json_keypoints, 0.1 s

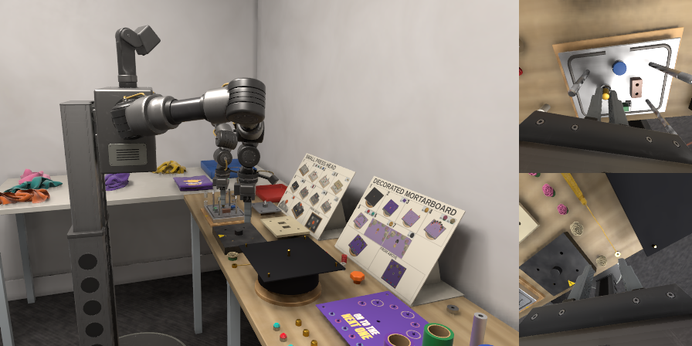R 417 -290 166, 0 0 -100, -28 -96 0, 46. L 420 211 63, 0 0 -100, -27 -96 0, 12. Base. Camera 129 -1496 611, 25 94 -23, 97 -26 1
{"right": {"points": [417.3, -290.4, 286.1, 426.1, -258.5, 166.2, 407.7, -321.7, 166.1]}, "left": {"points": [420.2, 210.6, 182.7, 415.7, 195.1, 62.7, 424.5, 226.4, 62.7]}, "base": [0.0, 0.0, 0.000]}

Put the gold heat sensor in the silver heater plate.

{"right": {"points": [417.3, -290.2, 286.2, 426.1, -258.3, 166.3, 407.7, -321.5, 166.2]}, "left": {"points": [420.3, 210.6, 180.6, 416.5, 197.3, 60.6, 424.0, 224.0, 60.6]}, "base": [-0.1, 0.0, 0.000]}
